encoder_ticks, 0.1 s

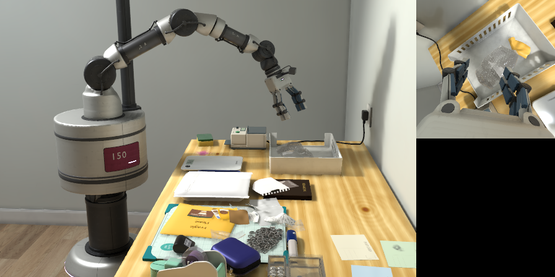R joints -62 55 62 -21 40 78, 422 608 183, 39 25 -89, 1 -96 -26, 80. Torso joints 24. Camera 1834 -907 633, -76 59 -26, 62 79 -2
1344,2675,2759,1810,2503,2936,80,24

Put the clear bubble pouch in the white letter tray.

done
